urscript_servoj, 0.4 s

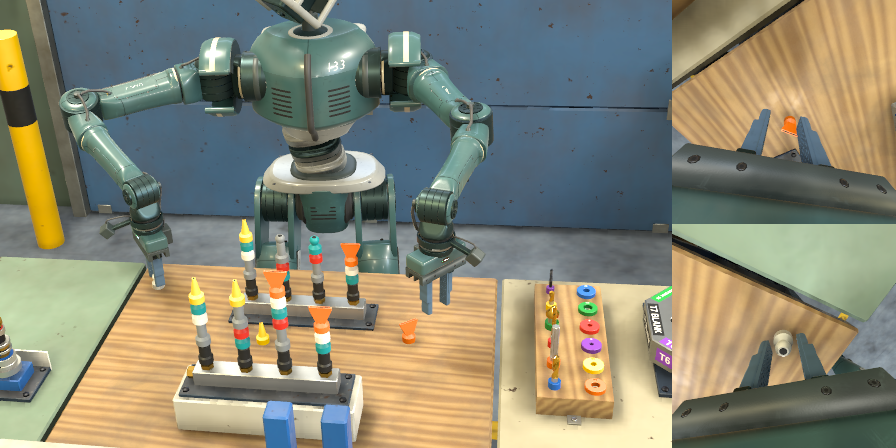R joints 84 68 -102 108 -97 75 -79, 411 -331 29, -1 0 -100, -86 -51 1, 33. L joints 89 26 -94 45 -87 86 -119, 628 266 105, 0 -1 -100, 67 -74 1, 36. Torso joints 442. Base. Camera 2140 229 1179, -86 -8 -51, -6 100 -6
servoj([1.4743, 1.1806, -1.7793, 1.8895, -1.6996, 1.3085, -1.3771]) # right
rq_move(178) # right
servoj([1.5565, 0.4494, -1.6413, 0.7825, -1.5217, 1.5021, -2.0728]) # left
rq_move(172) # left
set_torso([0.442])
set_base([0.000, 0.000, 0.0000])

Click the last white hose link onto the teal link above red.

servoj([1.4787, 1.1789, -1.7759, 1.8895, -1.6955, 1.3150, -1.3766]) # right
rq_move(219) # right
